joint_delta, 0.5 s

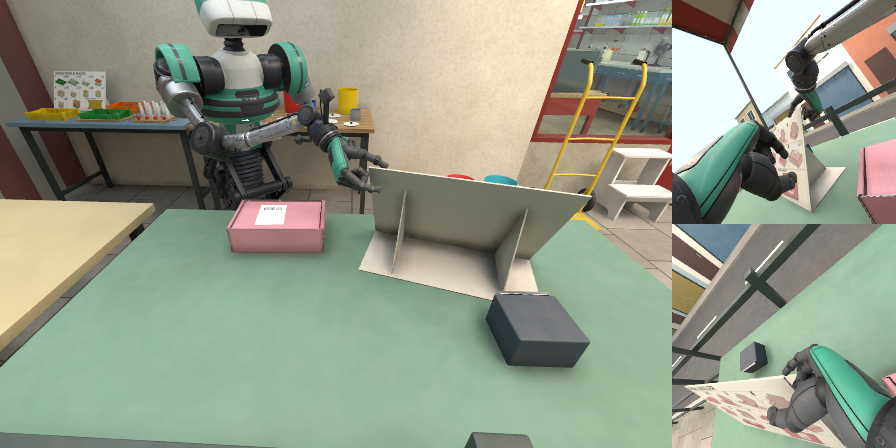R joints 63 2 -36 64 4 -60 136, 767 -10 1019, 71 63 -31, 45 -74 -50, 34, tips 15 13 124, 15 80 125, 6 43 74, -10 40 66, -21 39 59. L joints 8 29 -27 123 153 29 -122, 539 81 946, 74 -29 -60, -61 7 -79, 11, tips 15 -28 124, 15 -66 126, 7 -44 74, -10 -40 66, -22 -39 59. Torso joints 250. Base. Camera 1204 -495 1297, -65 54 -53, 63 77 1

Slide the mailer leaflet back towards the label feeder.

R456546514616512445489499t500501500i500500500m500500500r500500499l500500500 L500500500500500500500501t500500501i500500500m500500500r500500500l500500500
